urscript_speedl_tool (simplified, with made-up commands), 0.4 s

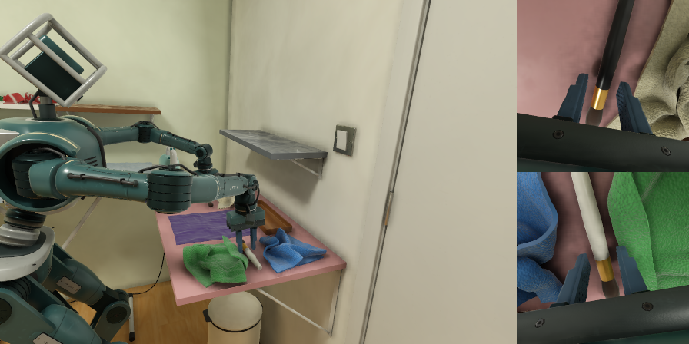R -7 465 832, 8 100 3, -91 8 -41, 33. L -203 460 1255, 8 100 4, 91 -9 40, 35. Base. Camera 490, 2 26 97, 100 -7 0

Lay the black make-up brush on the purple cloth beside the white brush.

right: speedl(in_tool([0.001, 0.000, 0.017, 0.00, 0.00, 0.00]), a=5)
right: rq_move(179)
left: speedl(in_tool([0.000, 0.002, 0.016, 0.00, 0.00, 0.00]), a=5)
left: rq_move(173)
set_base([0.000, 0.000, 0.000])
